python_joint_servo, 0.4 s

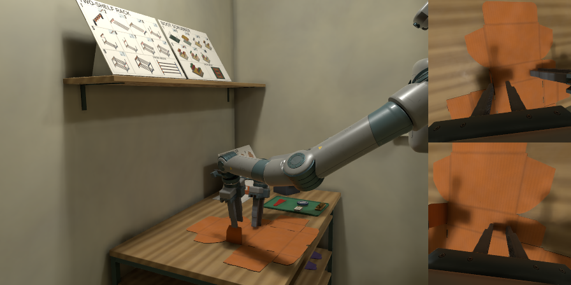R joints 50 6 -55 50 53 -74 37, 705 -35 840, 2 23 -97, -8 -97 -23, 36. L joints 53 16 -50 57 58 -85 22, 722 143 909, -2 -23 -97, -8 -97 23, 35. Torso joints 903. Base. Camera 188 1375 1412, 45 -88 -13, -89 -45 -2
right.servo_j([0.874, 0.110, -0.964, 0.864, 0.926, -1.300, 0.638])
right.gripper.move(0.036)
left.servo_j([0.922, 0.284, -0.868, 0.989, 1.015, -1.485, 0.381])
left.gripper.move(0.035)
torso.move(0.903)
base.move(0.000, 0.000, 0.000)

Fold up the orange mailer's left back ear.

right.servo_j([0.867, 0.109, -0.960, 0.852, 0.933, -1.286, 0.624])
left.servo_j([0.881, 0.203, -0.834, 0.865, 1.047, -1.374, 0.304])
left.gripper.move(0.036)
torso.move(0.902)
